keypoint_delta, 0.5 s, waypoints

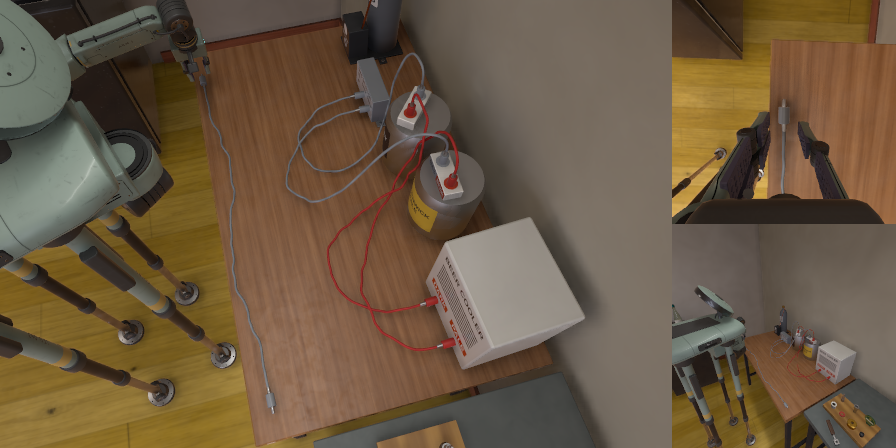R -400 1029 985, -6 97 22, 96 0 28, 36. Base. Camera 1100, -1 90 43, 100 1 0

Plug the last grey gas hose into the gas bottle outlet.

R501511498507501502492501498 B500500500
